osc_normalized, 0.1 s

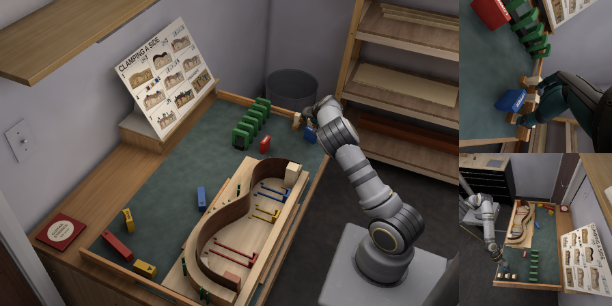R 410 -485 99, -17 -39 -91, 91 -41 0, 45, tips 13 0 104, 12 79 106, 5 36 62. Base. Camera 158 732 1105, 32 -65 -69, -89 -45 1

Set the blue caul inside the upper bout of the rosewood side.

[-0.001, -0.001, -0.015, 0.000, 0.000, 0.000, -0.09, 0.000, 0.000, 0.000, 0.007, -0.006, 0.000, 0.000, 0.000, 0.000, 0.000, 0.000, 0.000]
